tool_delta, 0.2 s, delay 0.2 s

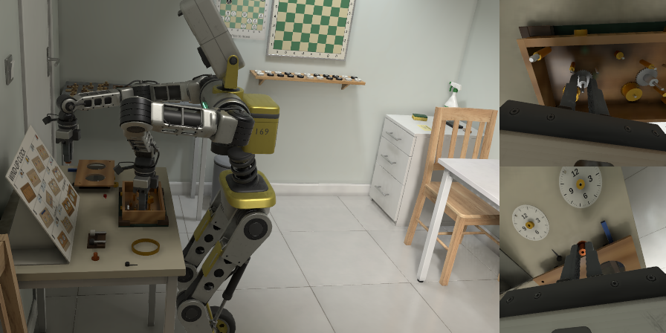R -600 777 1869, 0 100 0, 4 0 100, 11. L -270 819 1609, 0 100 0, 5 0 100, 18. Base. Camera 854, 4 37 93, 99 -11 0

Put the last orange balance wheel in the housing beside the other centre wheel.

R436472488500500500489 L506472446500500496508 B500500500
